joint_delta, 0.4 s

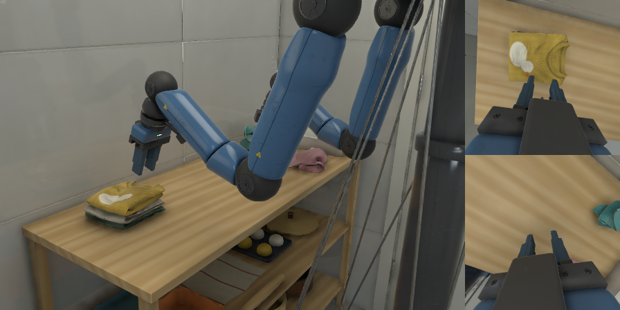R joints 12 5 116 6 -105 -49, 499 -278 102, 29 5 -95, 62 -77 16, 35. L joints -1 14 113 0 -108 1, 548 208 145, 31 0 -95, 0 -100 0, 34. Torso joints 658. Base. Camera -242 949 526, 54 -78 -31, -82 -58 2

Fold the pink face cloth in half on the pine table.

R499500499500500500500 L480478533494505515500 B500500500
